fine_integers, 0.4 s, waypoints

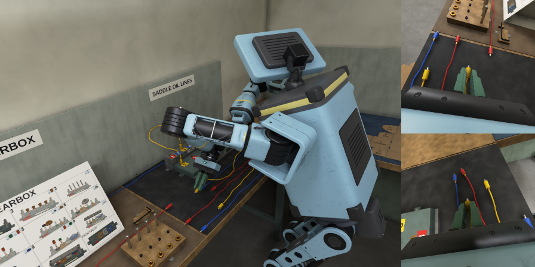R 377 -164 65, 0 -70 -71, -100 0 -1, 11. L 376 288 64, -2 70 -71, 100 1 -1, 11. Base. Camera -248 944 760, 60 -67 -44, -77 -63 -8
37742,-16370,6495,17647,-17723,7276,1147,37608,28762,6412,-17556,-17652,-7043,1149,0,0,0

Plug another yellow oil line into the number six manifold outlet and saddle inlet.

37291,-16193,12093,15822,-22766,4350,31,37110,22136,11859,-15699,-22692,-4291,2,4,15,0
